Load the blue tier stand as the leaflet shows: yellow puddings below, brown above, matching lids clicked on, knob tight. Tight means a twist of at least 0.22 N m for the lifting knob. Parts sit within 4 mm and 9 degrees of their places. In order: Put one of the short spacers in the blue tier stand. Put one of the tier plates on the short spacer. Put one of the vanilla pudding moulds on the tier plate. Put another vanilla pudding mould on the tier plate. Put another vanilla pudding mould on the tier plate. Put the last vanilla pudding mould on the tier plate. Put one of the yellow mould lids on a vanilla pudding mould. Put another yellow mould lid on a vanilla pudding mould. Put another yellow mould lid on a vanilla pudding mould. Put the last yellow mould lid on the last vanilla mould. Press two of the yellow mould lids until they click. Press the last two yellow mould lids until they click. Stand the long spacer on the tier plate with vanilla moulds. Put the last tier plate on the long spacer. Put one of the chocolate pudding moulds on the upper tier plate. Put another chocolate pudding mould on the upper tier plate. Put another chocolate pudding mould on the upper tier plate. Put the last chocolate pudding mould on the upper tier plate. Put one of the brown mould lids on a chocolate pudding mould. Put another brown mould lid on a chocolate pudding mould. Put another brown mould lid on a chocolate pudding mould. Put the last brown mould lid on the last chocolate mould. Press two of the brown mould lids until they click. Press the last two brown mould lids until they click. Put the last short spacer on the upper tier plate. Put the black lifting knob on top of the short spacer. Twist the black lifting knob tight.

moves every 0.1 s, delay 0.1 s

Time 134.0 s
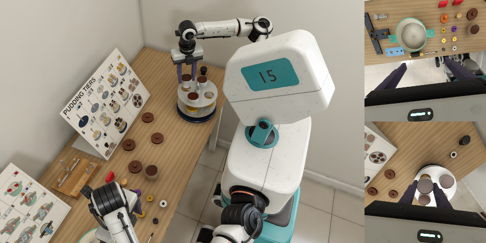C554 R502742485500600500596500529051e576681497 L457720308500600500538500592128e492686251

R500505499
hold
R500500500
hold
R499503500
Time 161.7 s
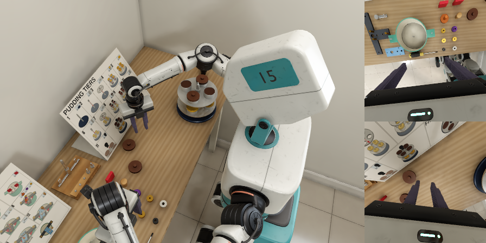C554 R448765428502600499590499544036e514690454 L457720308500600500538500592128e492686251

R472522485501499502500
R482517491
R490511496
hold
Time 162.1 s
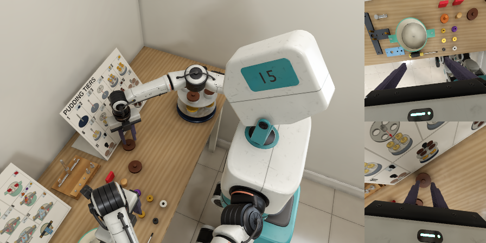C554 R438774422501600500589500545036e509698441 L457720308500600500538500592128e492686251

R499501501
hold
hold
R499506501
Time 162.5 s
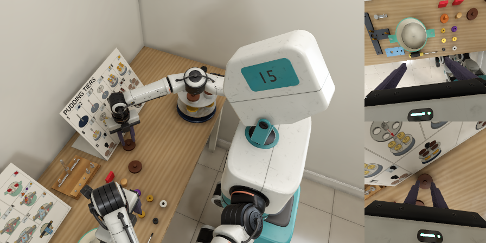C554 R437774422500600500589500545036e509698442 L457720308500600500538500592128e492686251

R499512501
R500513500
R500509500
R500505500
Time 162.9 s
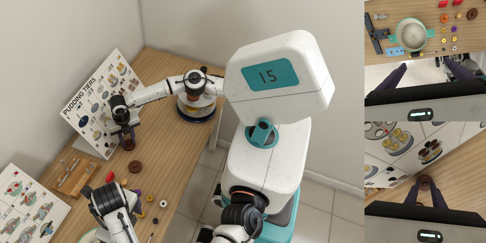C554 R437779422500600500589500545036e509700441 L457720308500600500538500592128e492686251

hold
hold
R500500500500500500464
hold
hold
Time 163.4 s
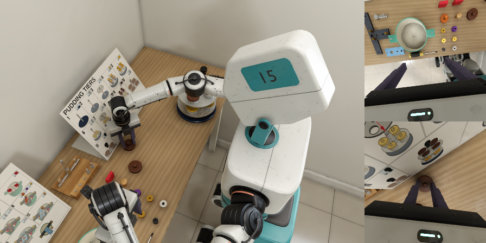C554 R437780422500600500589500545036e509701441 L457720308500600500538500592128e492686251

hold
hold
hold
R500498500
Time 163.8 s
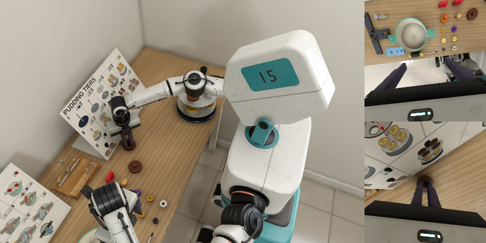C554 R437779422500600500589500545014e509701441 L457720308500600500538500592128e492686251

R501490501
R503480503
R510471510
R518466518e513471532
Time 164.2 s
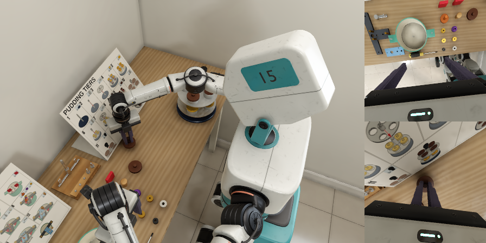C554 R439772424500600500589500545014e511695446 L457720308500600500538500592128e492686251

R525467524e519469538
R529471527
R531476529
R533479531
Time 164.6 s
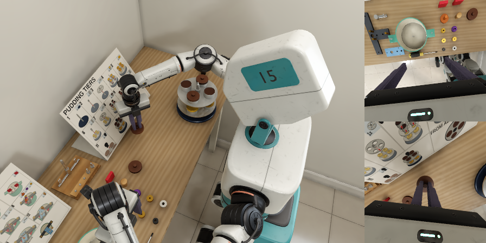C554 R451758436499600500589501545014e521683464 L457720308500600500538500592128e492686251

R534481532
R534483533
R534484533
R535484533
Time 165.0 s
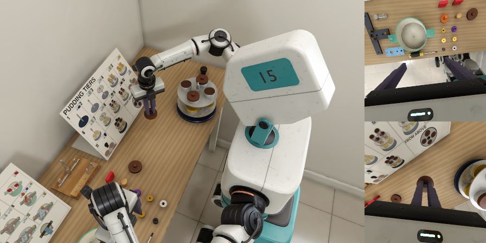C554 R466751450499600500589501545014e536678479 L457720308500600500538500592128e492686251

R535484533e536492524
R534484533e536493521
R534484533e537497519
R534485534e537500517
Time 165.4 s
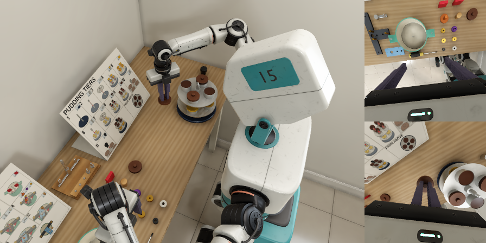C554 R481743465499600500589501545014e553676489 L457720308500600500538500592128e492686251

R535487534e537503516
R535488533e537504514
R533493531e534506511
R529498528
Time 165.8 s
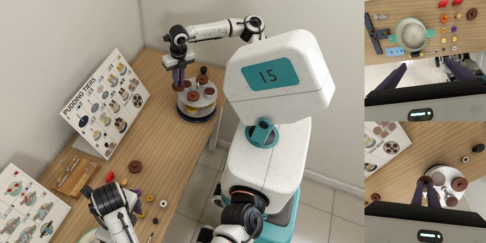C554 R496738479499600500589501545014e570678495 L457720308500600500538500592128e492686251

R520504519
R510509510
R504507504
hold
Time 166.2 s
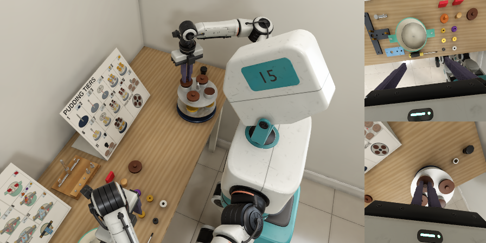C554 R502741485500600500589500545014e576681497 L457720308500600500538500592128e492686251

R500500500
hold
R500501500
R499504500
R498508500
R498508500
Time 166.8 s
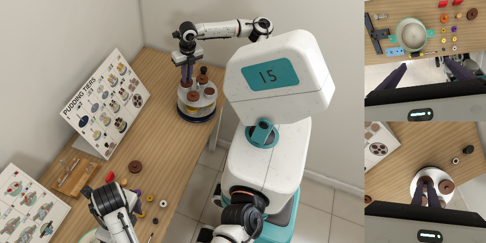C554 R502742485500600500589500545014e576682497 L457720308500600500538500592128e492686251

R499506500
R500504500
hold
hold
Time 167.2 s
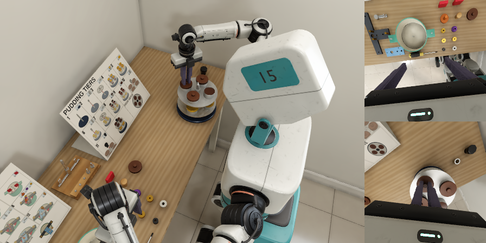C554 R502745485500600500589500545014e576682498 L457720308500600500538500592128e492686251

hold
R500499500500500500519
hold
hold
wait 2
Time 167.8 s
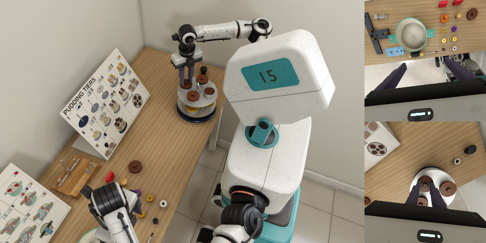C554 R502744485500600500589500545033e576682498 L457720308500600500538500592128e492686251

hold
R500495498
R498486496
R492481488
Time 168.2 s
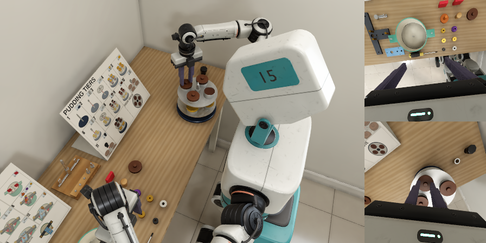C554 R501741484500600500589500545033e575681497 L457720308500600500538500592128e492686251

R484482475
R479490464e473483489
R476501460
R475510459500500500503
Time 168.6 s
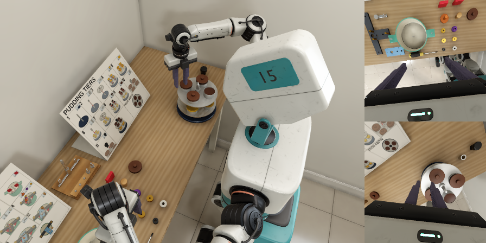C554 R493737470500600501589500545033e564675493 L457720308500600500538500592128e492686251

R475515459
R475517459
R475518459e467499483
R475518460e467499480
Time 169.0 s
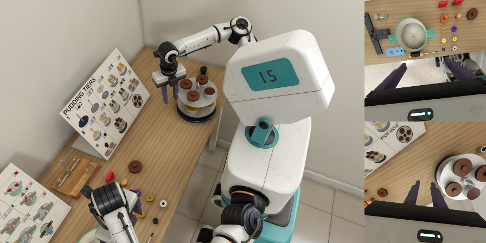C554 R482745452501600501589499545036e548674486 L457720308500600500538500592128e492686251

R476518461e467501478
R476518461
R476518460
R475518460
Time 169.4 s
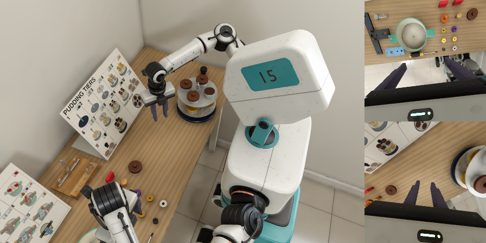C554 R471753434501600501589499545036e532676475 L457720308500600500538500592128e492686251

R475518460
R476518460
R476518460
R476519461
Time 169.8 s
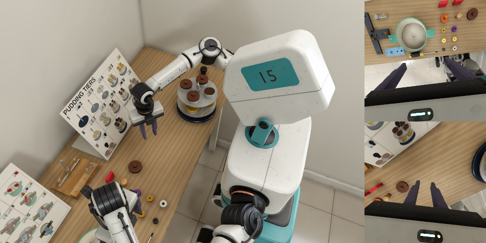C554 R460761416501600501589499545036e519682460 L457720308500600500538500592128e492686251

R476519461e478514461
R477520463e481515460
R478520466e485517461
R483519473
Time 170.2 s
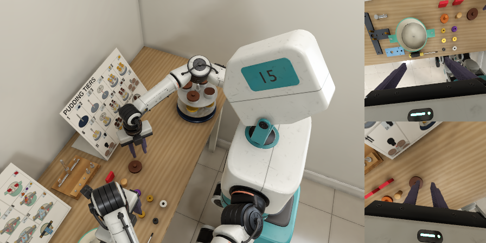C554 R450770399501600500589499545036e510689441 L457720308500600500538500592128e492686251

R489515483
R494510492
hold
hold
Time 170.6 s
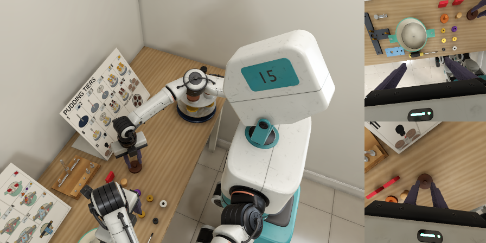C554 R447774394501600500589499545036e508693435 L457720308500600500538500592128e492686251

hold
hold
R499506500
R499512500
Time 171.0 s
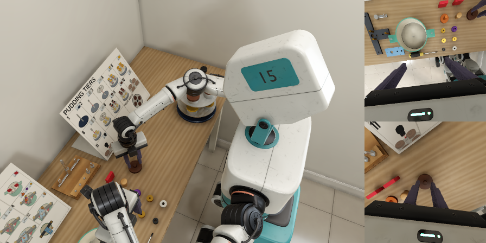C554 R447775394500600500589500545036e508694435 L457720308500600500538500592128e492686251

R500513500
R500509500
R500505500
hold
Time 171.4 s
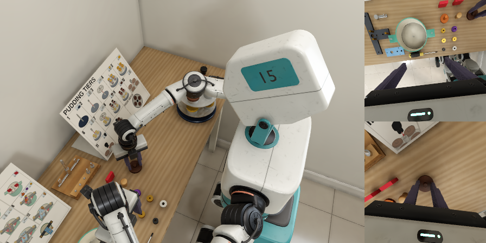C554 R447779394500600500589500545036e508696435 L457720308500600500538500592128e492686251

hold
R500500500500500500464
hold
hold
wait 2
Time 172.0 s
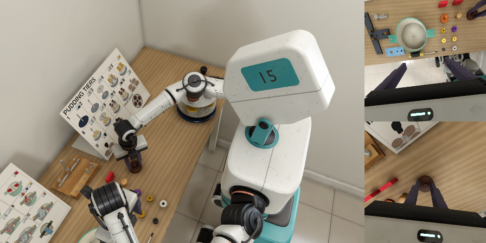C554 R447780394500600500589500545015e508696435 L457720308500600500538500592128e492686251

hold
R500498500
R502489501
R504479504
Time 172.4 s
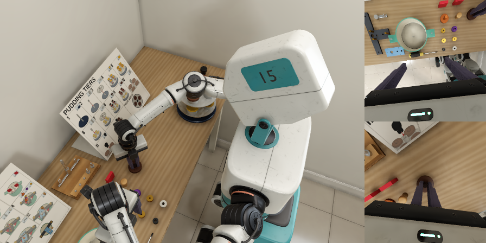C554 R447778394500600500589500545014e508695435 L457720308500600500538500592128e492686251

R511470512
R519466518
R526467524
R530472529500501499500
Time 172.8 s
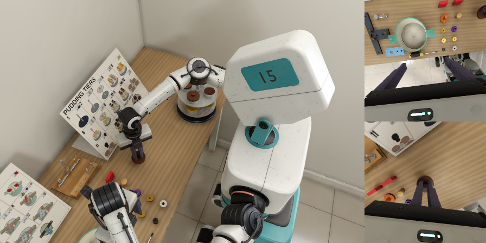C554 R455764402499600500589501545014e513684448 L457720308500600500538500592128e492686251

R533477532
R534480533500502499500e527481539
R535482534e530482537
R536484534500501498500e532486535
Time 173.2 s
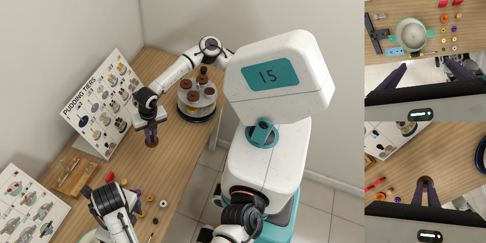C554 R469754416499600500590501543014e525675466 L457720308500600500538500592128e492686251

R536485534500501498500
R535485534500501499500
R535485534500501499500
R536485535500501499500
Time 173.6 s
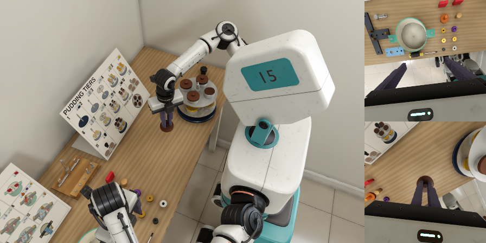C554 R485748431499600500591501542014e542672481 L457720308500600500538500592128e492686251

R535485534500501499500e542497525
R535485534
R536485534501501499500
R536485535
